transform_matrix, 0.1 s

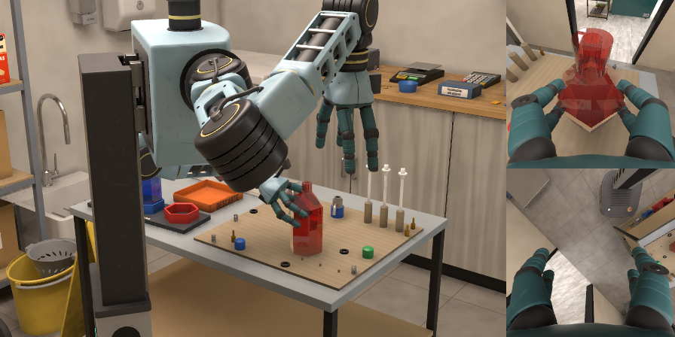R 242 -340 484, 0 0 -100, 0 100 0, 112, tips 19 -66 131, 19 66 131, -19 66 131, -19 -66 131. L 389 270 115, 66 -53 -53, -62 -78 0, 72, tips 18 44 131, 19 -44 131, -19 -44 131, -19 44 131. Base. Camera -178 -1353 839, 24 91 -33, 97 -26 -1
right matrix: -1.000 0.000 -0.002 0.242 0.000 1.000 0.001 -0.340 0.002 0.001 -1.000 0.484; gripper: 0.112; thumb: 0.019 -0.066 0.131; index: 0.019 0.066 0.131; middle: -0.019 0.066 0.131; ring: -0.019 -0.066 0.131
left matrix: 0.414 -0.623 0.664 0.389 -0.329 -0.782 -0.529 0.270 0.849 0.001 -0.529 0.115; gripper: 0.072; thumb: 0.018 0.044 0.131; index: 0.019 -0.044 0.131; middle: -0.019 -0.044 0.131; ring: -0.019 0.044 0.131
base: 0.000 0.000 0.000

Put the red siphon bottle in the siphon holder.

right matrix: -1.000 0.000 -0.001 0.242 0.000 1.000 0.000 -0.340 0.001 0.000 -1.000 0.484
left matrix: 0.414 -0.623 0.664 0.389 -0.329 -0.782 -0.529 0.270 0.849 0.001 -0.529 0.116; gripper: 0.054; thumb: 0.018 0.008 0.122; index: 0.019 0.010 0.112; middle: -0.019 0.011 0.111; ring: -0.019 -0.010 0.112
